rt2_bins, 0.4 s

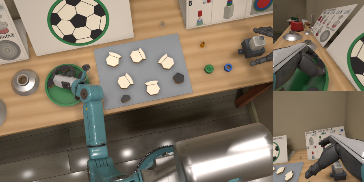R 437 -297 271, 36 72 -59, 92 -36 13, 96, tips 15 -12 123, 21 106 124, 4 106 125. L 588 391 36, 75 -2 -66, -3 -100 0, 21, tips 15 -21 125, 15 -71 125, 6 -44 66. Base. Camera 106 194 1352, 24 -5 -97, -22 -98 0

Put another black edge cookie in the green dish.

0 128 128 128 128 128 128 0 128 128 128 128 128 128 128 128 128 129 128 122 126 127 126 238 128 128 128 128 128 128 128 128 128 128 128 128
